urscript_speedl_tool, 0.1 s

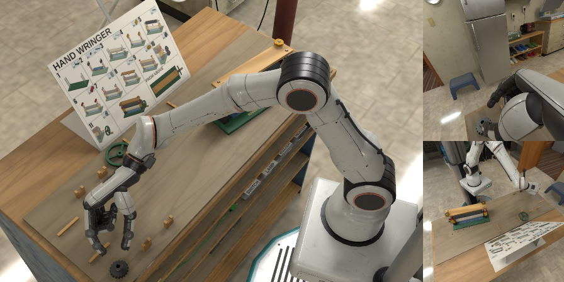R -232 1091 548, 14 71 -69, -98 0 -19, 17, tips 22 39 177, 31 93 179, 1 61 105, -15 57 94, -31 55 85. Camera 1172, 1 78 63, 100 -1 0

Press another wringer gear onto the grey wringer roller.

speedl(in_tool([0.000, 0.000, 0.000, 0.00, 0.00, 0.00]), a=5)
rq_move(224)
set_thumb([0.000, 0.000, 0.000])
set_index([0.000, 0.000, 0.000])
set_middle([0.000, 0.000, 0.000])
set_ring([0.000, 0.000, 0.000])
set_little([0.000, 0.000, 0.000])
